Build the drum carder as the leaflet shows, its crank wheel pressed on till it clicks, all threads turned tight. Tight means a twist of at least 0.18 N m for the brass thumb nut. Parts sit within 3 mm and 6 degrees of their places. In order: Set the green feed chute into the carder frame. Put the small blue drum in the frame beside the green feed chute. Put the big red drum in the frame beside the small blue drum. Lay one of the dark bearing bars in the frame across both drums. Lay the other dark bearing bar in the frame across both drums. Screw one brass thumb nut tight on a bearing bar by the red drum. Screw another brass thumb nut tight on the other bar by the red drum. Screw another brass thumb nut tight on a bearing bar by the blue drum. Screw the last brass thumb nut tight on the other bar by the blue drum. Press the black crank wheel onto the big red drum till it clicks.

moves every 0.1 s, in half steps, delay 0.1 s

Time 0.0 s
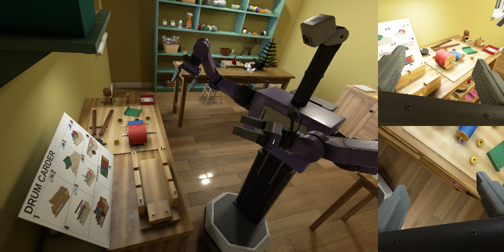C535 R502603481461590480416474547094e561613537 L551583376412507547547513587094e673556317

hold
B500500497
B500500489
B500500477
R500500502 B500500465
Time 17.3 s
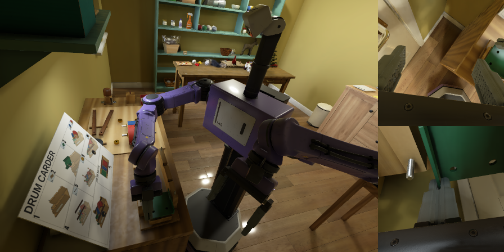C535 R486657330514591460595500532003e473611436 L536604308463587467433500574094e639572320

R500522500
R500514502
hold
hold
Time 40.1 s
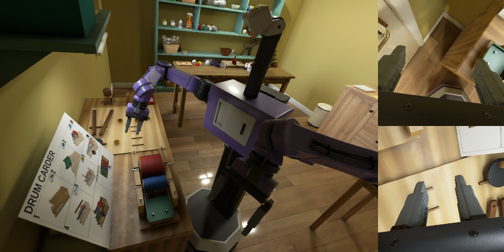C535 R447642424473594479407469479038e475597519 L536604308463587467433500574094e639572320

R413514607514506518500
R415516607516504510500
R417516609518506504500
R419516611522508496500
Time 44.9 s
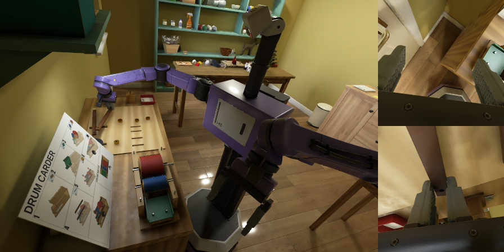C535 R398659501498592539400498498019e474600517 L536604308463587467433500574094e639572320

R557426435486546508500
R559446429486546508500
R561468423488546506500
R563480419488546506500
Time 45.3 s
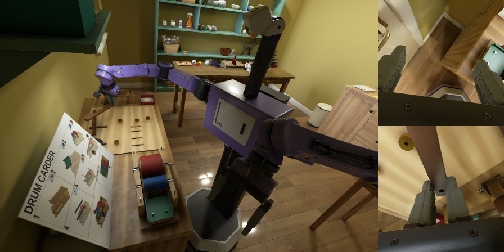C535 R408645489500595531403492524019e476598520 L536604308463587467433500574094e639572320

R563488417488546506500
R563488419486546506500
R563490419486546506500
R561490419486546504500
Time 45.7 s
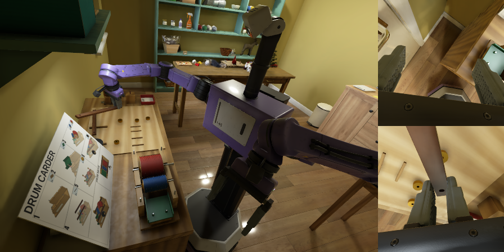C535 R418642475503597523414491551019e476598520 L536604308463587467433500574094e639572320

R561490417486546504500
R561490417488546504500
R559488415488546504500
R557488415488546502500e486500482
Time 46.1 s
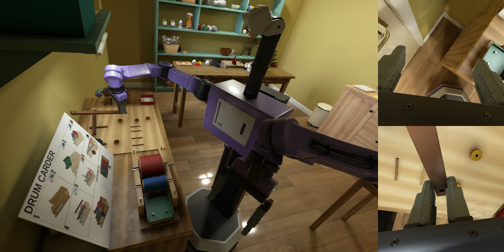C535 R429640460505599514432493573019e476597519 L536604308463587467433500574094e639572320

R555488413488546500500e484502478
R555490413488548498500
R551490411490548498500
R549488411490546496500
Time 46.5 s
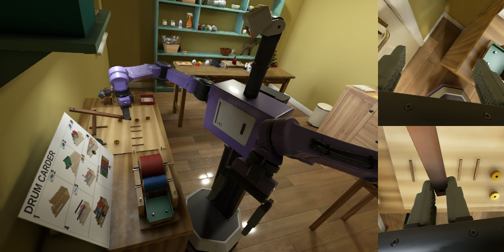C535 R439638445507600506456498590019e473597515 L536604308463587467433500574094e639572320

R549488411490546496500
R549488411490546496500
R547488409488548496500
R547486409488546496500
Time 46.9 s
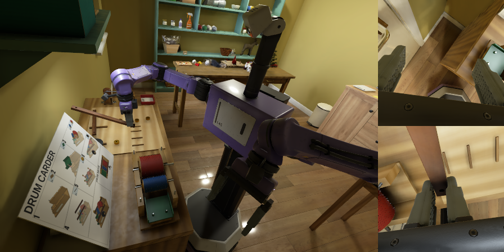C535 R447636429510600498483504599019e469596508 L536604308463587467433500574094e639572320

R547486409490546494500
R545486410490546492500e479512444
R543488408490548492500
R541488408490546490500
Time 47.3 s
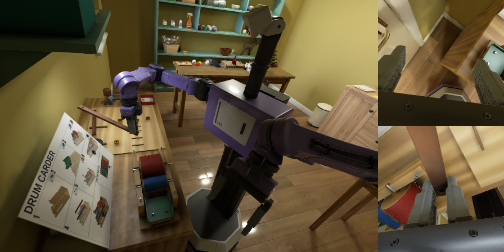C535 R455634412511599489512510599019e465597499 L536604308463587467433500574094e639572320

R539488408492546490500
R537486406492546488500
R535488404492546486500
R533486404492544486500
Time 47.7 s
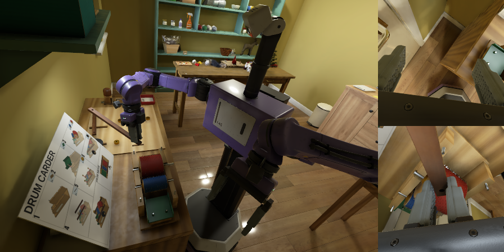C535 R462632396512597481540513591019e462599487 L536604308463587467433500574094e639572320

R533488404492544486500
R531486404492544486500
R531486404492544484500
R529486404492544484500
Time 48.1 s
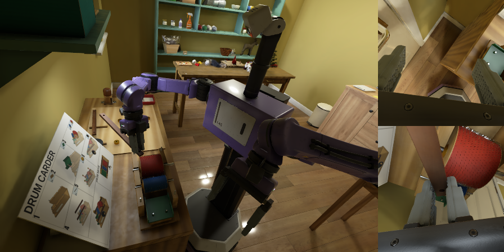C535 R468630378515595472564512576019e461600474 L536604308463587467433500574094e639572320

R529492404492546484500
R529498404492544484500e515524426
R525518408492542484500
R521540412492538484500
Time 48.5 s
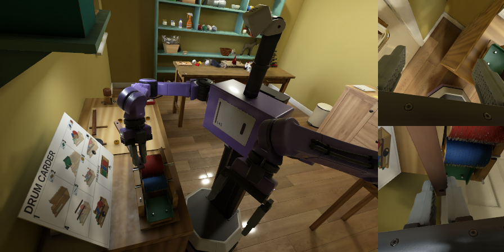C535 R473628361515592464583508555019e462603461 L536604308463587467433500574094e639572320

R515558422494534486500
R511568436494526488500
R506566460496518494500
R502558482
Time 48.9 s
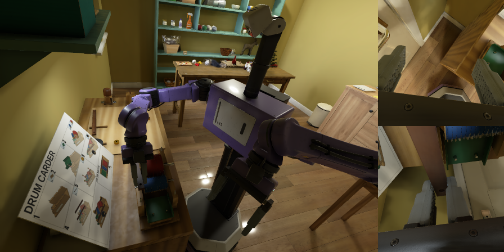C535 R476636346516589457593501536019e466610451 L536604308463587467433500574094e639572320

R500538496
R500518502500500500500
hold
hold
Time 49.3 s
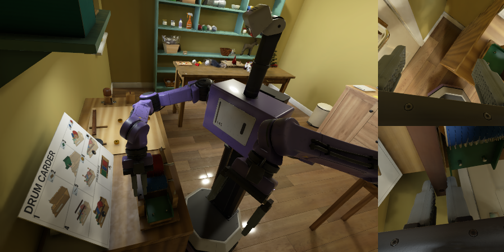C535 R476644344515588455595500532019e467615450 L536604308463587467433500574094e639572320

hold
R498508502
R498518502498500498500
R498524502
R498524502
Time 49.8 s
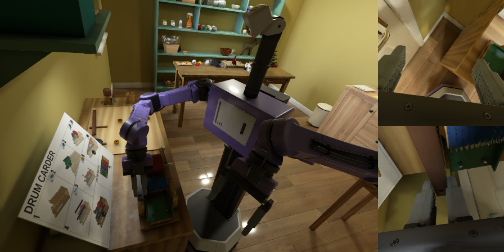C535 R476646344515588455595500532019e467615450 L536604308463587467433500574094e639572320

R500522500
R500522500
R500522500
R500520500
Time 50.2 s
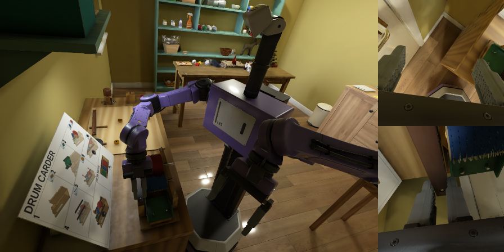C535 R476650344516588455595500532019e467618451 L536604308463587467433500574094e639572320

hold
R500506500
hold
hold
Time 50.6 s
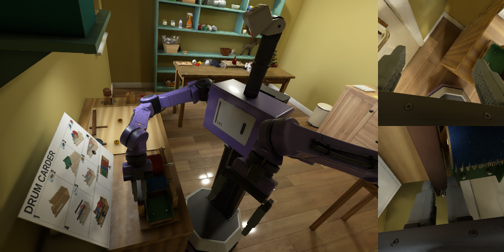C535 R476652344515588455595500532019e467619451 L536604308463587467433500574094e639572320

R500502500500500500512
hold
hold
hold
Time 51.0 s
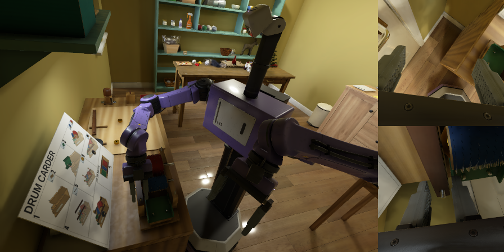C535 R476653344515588455595500532031e467619451 L536604308463587467433500574094e639572320

R498488506
R494470516
R486446534502500502500
R475424556508500504500
R465418576512500510507
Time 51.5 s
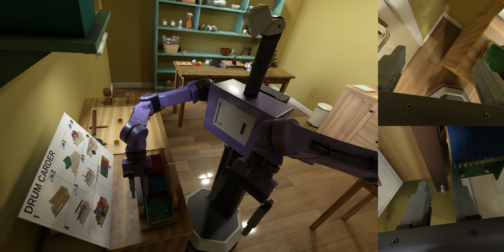C535 R475648346515588455595500532031e466617453 L536604308463587467433500574094e639572320

R451428595514502518500
R445452605514506528500
R439478607510508538500
R435498607508510542500
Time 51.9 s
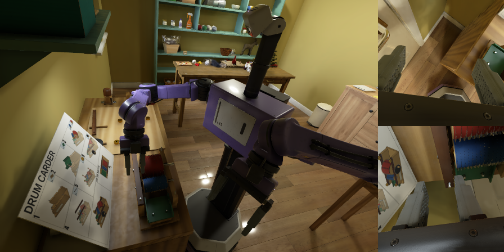C535 R468636362506592462595507531038e462607464 L536604308463587467433500574094e639572320

R429508611508510544500
R423508613508508540500
R417508613510504536500e509494598
R411508611512502528500
